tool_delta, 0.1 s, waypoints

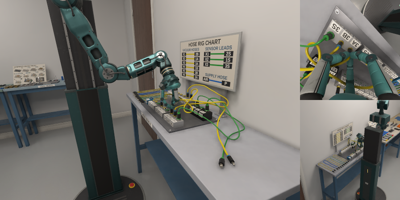R 93 266 733, 3 100 0, -49 2 87, 2, tips 0 -10 151, 7 4 150, -8 4 150. Base. Camera 1230, -2 30 95, 100 6 0

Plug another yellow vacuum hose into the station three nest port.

R503501514500501500498t500506498i494496497m507496497 B499500500
